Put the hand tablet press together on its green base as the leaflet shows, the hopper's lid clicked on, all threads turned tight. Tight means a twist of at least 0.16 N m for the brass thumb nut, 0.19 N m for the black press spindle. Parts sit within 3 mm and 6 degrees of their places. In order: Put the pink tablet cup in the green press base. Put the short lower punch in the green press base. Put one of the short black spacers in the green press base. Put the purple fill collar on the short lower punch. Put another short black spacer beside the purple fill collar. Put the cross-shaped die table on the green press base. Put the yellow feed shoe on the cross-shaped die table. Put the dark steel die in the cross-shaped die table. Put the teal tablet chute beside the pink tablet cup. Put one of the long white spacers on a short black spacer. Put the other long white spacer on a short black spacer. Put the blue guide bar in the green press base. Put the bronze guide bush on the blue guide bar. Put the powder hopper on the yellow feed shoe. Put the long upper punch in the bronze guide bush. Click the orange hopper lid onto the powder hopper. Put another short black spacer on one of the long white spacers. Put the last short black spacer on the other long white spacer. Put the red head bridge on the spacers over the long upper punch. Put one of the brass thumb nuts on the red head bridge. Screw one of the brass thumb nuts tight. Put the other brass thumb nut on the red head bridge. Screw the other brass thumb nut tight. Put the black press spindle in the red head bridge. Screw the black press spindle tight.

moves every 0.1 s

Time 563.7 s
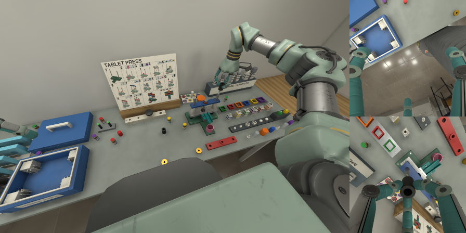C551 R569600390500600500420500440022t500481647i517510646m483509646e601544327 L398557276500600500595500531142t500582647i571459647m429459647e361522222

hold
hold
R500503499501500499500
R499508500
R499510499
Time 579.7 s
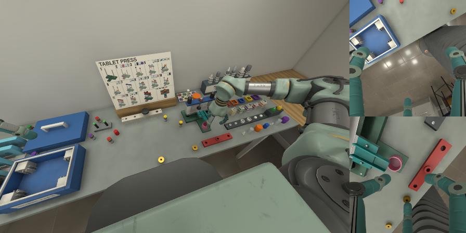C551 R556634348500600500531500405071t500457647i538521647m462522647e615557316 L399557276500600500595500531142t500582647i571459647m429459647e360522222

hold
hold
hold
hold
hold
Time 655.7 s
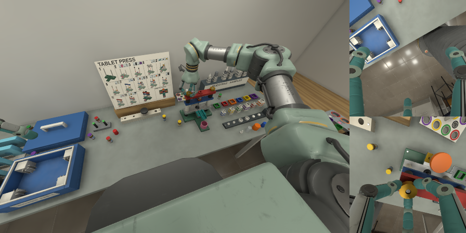C551 R522613385500600500600500500027t500480646i519509646m481512646e575545338 L399557276500600500595500531142t500582647i571459647m429459647e361523222

R501498498500567499500t500510495i483496493m515489492
R501498497500568499500t500512495i482494492m517488491e498513501
R501498497500568500500t500514494i480493491m519487490
R500498497500568500500i480494491
R500498497500567500500
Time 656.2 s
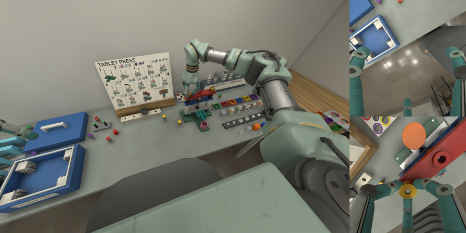C551 R522613385500600500545500411026t500480646i519509646m481511646e575550338 L399558276500600500595500531142t500582647i571459647m429459647e360523222

R500498497500567500500
R499498497500567500500
R499498497500568500500
R499498498500568500500
R499498498500567500500
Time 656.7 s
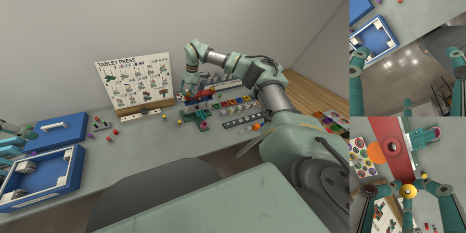C551 R522613385500600500442500419026t500480646i518509646m481511647e575555338 L399558276500600500595500531142t500582647i571459647m429459647e360523222

R499498498500567500500
R499498498500567500500
R499498498500568500500i480495491
R499498499500568500500
R499498499500567500500
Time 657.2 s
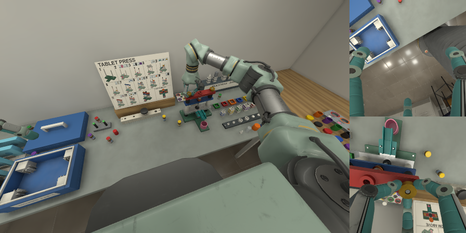C551 R522613385500600500401500515026t500480646i518510646m481511647e574560338 L399558276500600500595500531142t500582647i571459647m429459647e360523222

R499498499500567500500
R499498499500567500500
R500499499500567500500
R500498500500559500500
R500498499500548500500e492514500
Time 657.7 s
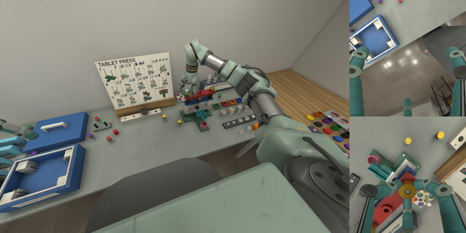C551 R521613385500600500461500592026t500479646i518510646m480510647e573566338 L399558276500600500595500531142t500582647i571459647m429459647e361523222

R501499499500530500500t500510496i486499495m515492493
R501499499t500511495i485498493m517491491
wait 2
Rm518491491
Rt500509496i488497495m514492493
Rt500503499i495499499m506497498
R501498499500498500500t500499500i501500500m499500500
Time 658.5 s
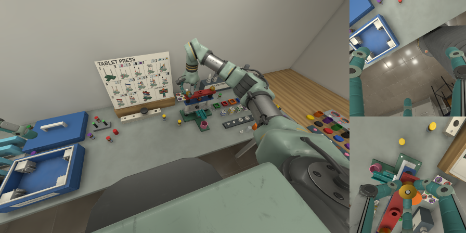C551 R521613385500600500479500598027t500479646i518511646m480511647e572568338 L399557276500600500595500531142t500582647i571459647m429459647e361523222

R501498499500487500500t500498500i502501500m498501500
R501499499500472500500t500497500i502502500m498502500
R501499499500455500500t500496500i503502500m497502500
R501499499500443501500t500495500i504502500m497502500
R501498499500436501500i504502500m498502500
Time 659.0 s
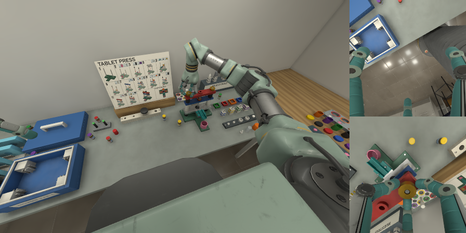C551 R521613385500600500434500575037t500474646i522513646m476513647e573564338 L399557276500600500595500531142t500582647i571459647m429459647e361523222

R501498499500435500500
R501498499500434500500
R501499499500434500500
R501499499500434501500
R501499499500434500500
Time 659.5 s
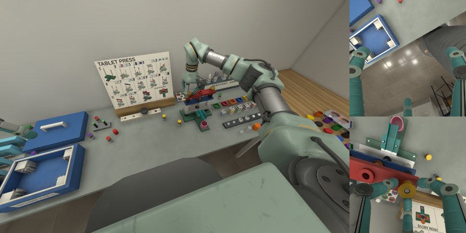C551 R522613385500600500402500478041t500472646i524514646m475514647e574558339 L399557276500600500595500531142t500582647i571459647m429459647e361523222

R501499499500434500500
R501498499500434500500
R501499498500434501500
R501498499500434501500
R501499499500434500500
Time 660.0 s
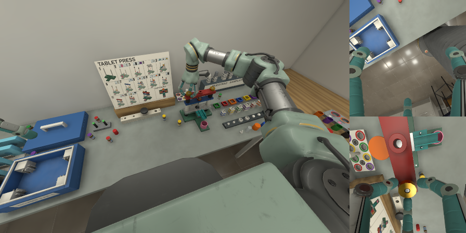C551 R522613385500600500473500404041t500472646i524514646m475514647e575552339 L399557276500600500595500531142t500582647i571459647m429459647e361523222

R501498499500434500500
R501499499500434500500
R501499499500434501500
R501499499500434501500
R501498498500434500500
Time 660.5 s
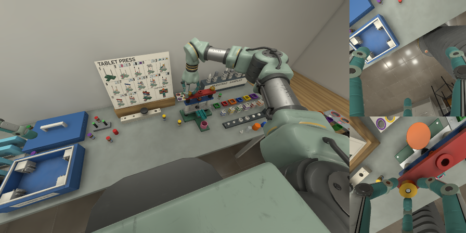C551 R522613385500600500571500430041t500472646i524514646m475514647e575548339 L399557276500600500595500531142t500582647i571459647m429459647e361523222

R501498498500434500500
R500498499500434500500
R500499499500434501500
R501499499500434501500t500503500i498499500m504498499
R501499499500434501500t500505500i497498500m506497499
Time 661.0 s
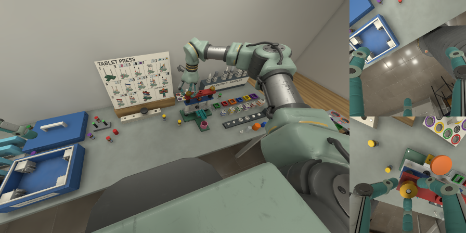C551 R521612385500600500596500529040t500472646i524514646m475514647e574544339 L399557276500600500595500531142t500582647i571459647m429459647e361523222

R501499499500435500500i497498500
R501498499500443500500t500505500i497498500m504498500
R501498499500455500500t500505500i496498500m499500500
R501499499500484500500t500505500i496498500m499501500
R501499499500514500500t500499500i496498500
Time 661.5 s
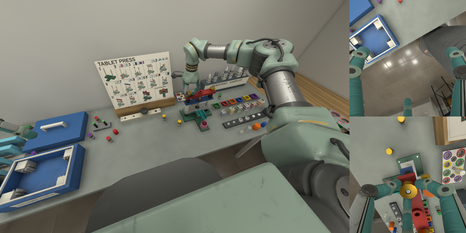C551 R521612385500600500547500588030t500479647i519512647m478512647e574541339 L399557276500600500595500531142t500582647i571459647m429459647e361523222

R502499499500541500500t500503499i498498499m505498499
R502499499500556500500t500509496i491495495m511493495
R502500499500564500500i489495495m512493495
R502499498500566500500t500510496i487495494m512492494
R502499498500566500500t500511495i485494493m514491493
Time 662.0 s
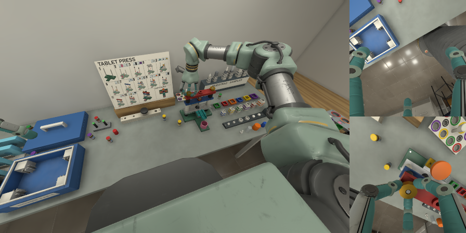C551 R521613385500600500597500523027t500480646i520509646m481512646e574543339 L399557276500600500595500531142t500582647i571459647m429459647e361523222

R501499498500566500500t500512494i483494492m515490492e499513501
R501499498500566499500t500514494i481493491m516489492
R501499497500566499500t500514494i480493491m517488491
R501499497500566500500
R501499497500565500500
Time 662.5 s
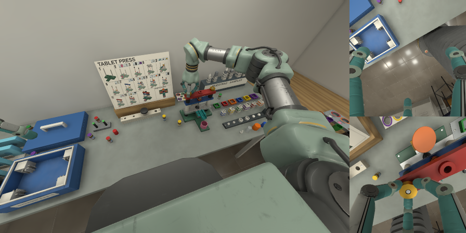C551 R522613386500600500567500426026t500481646i519508646m481512646e575548338 L399557276500600500595500531142t500582647i571459647m429459647e361523222

R500499497500565500500
R500499496500566500500
R499499497500566500500
R499499497500566500500
R499499497499565500500
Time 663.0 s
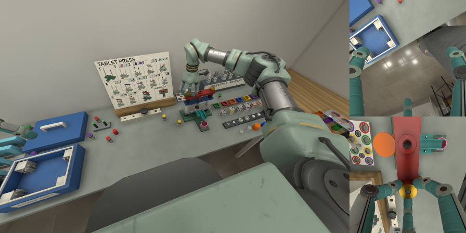C551 R522613386500600500468500405026t500480646i519508646m481512646e575552338 L399557276500600500595500531142t500582647i571459647m429459647e361523222

R499499497500565500500
R498499498500565500500t500515493i481495491
R498499498500566500500
R498499498500566500500
R498499499500566500500
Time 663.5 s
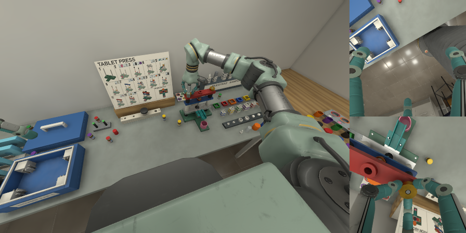C551 R522613385500600500404500472026t500481646i519508646m480512646e575557339 L398557276500600500595500531142t500582647i571459647m429459647e360523222

R498499499500565500500
R499499499500565500500
R499499499500565500500e493515500
R499499500500565500500
R500499500500557500500
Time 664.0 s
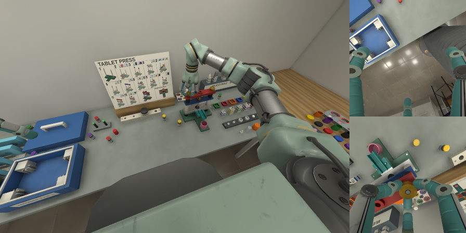C551 R522613385500600499436501577026t500481646i519509646m480511646e573563338 L398557276500600500595500531142t500582647i571459647m429459647e361523223

R500499500501546500500
R500499500501529500500e493511500
hold
hold
hold
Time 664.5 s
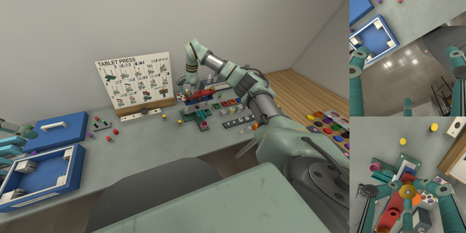C551 R521613385500600500476500597026t500481646i518509646m480511646e572567338 L399557276500600500595500531142t500582647i571459647m429459647e361523223

Rt500512495i485495493m515492493
R501499500500497500500t500504498i494498498m506497498
R501499500500485500500t500499500i501500500m499500500
R501499500500470501500t500498500i502501500m498501500
R501499499500454501500t500497500i503502500m498502500
R501499499500443501500t500497500i503502500m497503500
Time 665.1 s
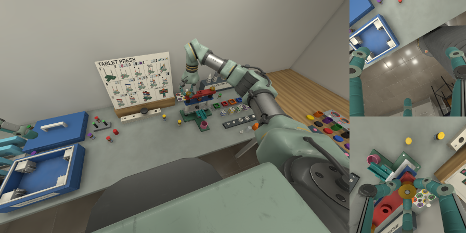C551 R522613385500600499446500584032t500477647i520510646m478512646e573565338 L399557276500600500595500531142t500582647i571459647m429459647e361523222

R501498499501437500500t500495500i504503500m496503500
R501498499500436500500t500495500i503503500m498502500
R501498499500436500500t500497500m499500500
R501498499500436500500i501502500m501500500
R501499499500435501500
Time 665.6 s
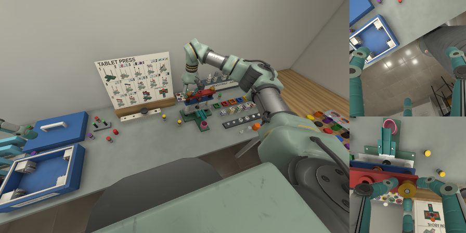C551 R522613385500600500400500497041t500471647i524513646m475515646e574559338 L399557276500600500595500531142t500582647i571459647m429459647e361523222

R501498498500435501500
R501499498500435500500
R501498499500436500500
R500499499500436500500
R500499499500436500500
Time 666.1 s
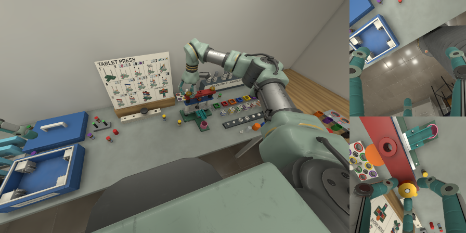C551 R522613385500600500453500412041t500471647i525514646m476515646e575553339 L399557276500600500595500531142t500582647i571459647m429459647e361523222

R500499499500435500500
R501498499500435501500t500504500i497499500m503498500
R501498499500435501500t500505500i496498500m504497500
R502499498500437500500t500505500
R501499498500445500500t500505500i497498500m504497500
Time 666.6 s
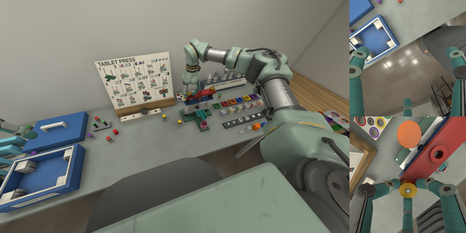C551 R522613385500600500553500415033t500476647i521513646m479512646e575548339 L399557276500600500595500531142t500582647i571459647m429459647e361523222

R501499499500456500500t500501500i497498500m504498500
R501499499500473500500i497498500m504498500
R501498499500491500500t500504499i497498499m503499499
R500498499500512500500t500510496i491494495m510494495
R500499499500530500500t500515493i484489491m517491490e497509501
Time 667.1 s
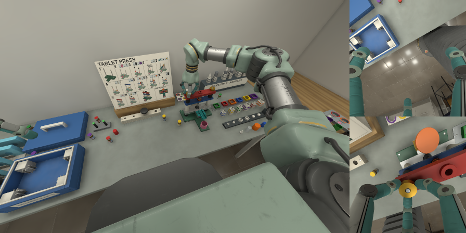C551 R522613385501600500579499439028t500478647i519512646m481511647e574547339 L399557276500600500595500531142t500582647i571459647m429459647e361523222

R501499499500547500500t500516493i482489490m518489490
R501498499501558500500m517488490
R501498499501565500500
R501498499500567500500m516488491
R501498498500567500500
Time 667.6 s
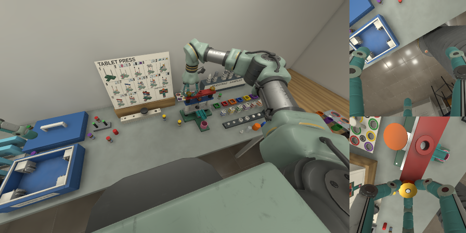C551 R522613385500600500501500400026t500479646i519512646m483511646e575551339 L399557276500600500595500531142t500582647i571459647m429459647e361523222

R501498498500567500500
R501498498500567500500
R501498498500567500500
R501498498500567500500
R501498498500565500500
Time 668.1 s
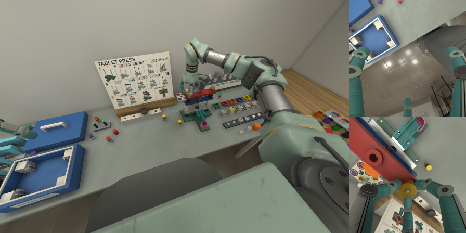C551 R522613385500600500412500453026t500479646i518512646m482511646e575556338 L399557276500600500595500531142t500582647i571459647m429459647e361523222

R501498498500557500500
R500498498500546500500
R500498497500528500500
hold
hold
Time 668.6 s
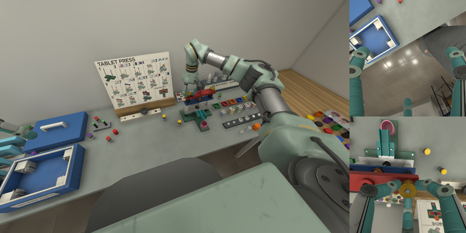C551 R522613385500600500401500515026t500479646i518512646m482510646e575559338 L399557276500600500595500531142t500582647i571459647m429459647e361523222

hold
R500498498500514500500
R500498498500530500500
R500498498500548500500
R500498497500557500500e493514500
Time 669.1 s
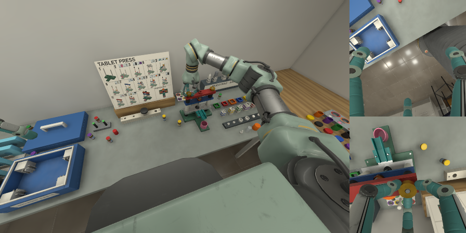C551 R522613385500600500411500546026t500479646i518512646m482510646e574561338 L399557276500600500595500531142t500582647i571459647m429459647e361523222

R500498497500555500500
R500498497500546500500
R500498498500528500500
hold
hold
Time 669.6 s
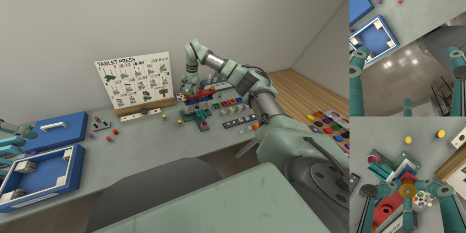C551 R522613385500600500455500589026t500479646i518512646m482511646e573565338 L399557276500600500595500531142t500582647i571459647m429459647e361523222

hold
Rt500512495i488492494m513491493
R499498498500497501500t500504498i496497498m505497498
R499498498500485501500t500499500i501500500m499500500
R500498498500471500500t500498500i502501500m499501500
R500498498500454500500t500497500i503501500m498502500
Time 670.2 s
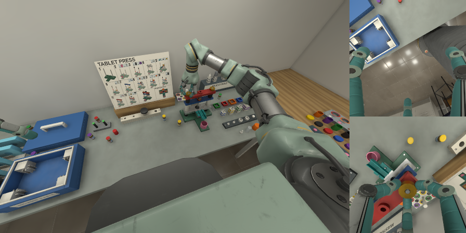C551 R521613385500600500441500581031t500477647i519514646m479511647e573564338 L399557276500600500595500531142t500582647i571459647m429459647e361523222

R501499499500443500500t500496500i504501500m498502500
R501499499500438500500t500495500i504501501m496503500
R501499499500437500500
R501498499500436501500i502500500
R501498499500436501500
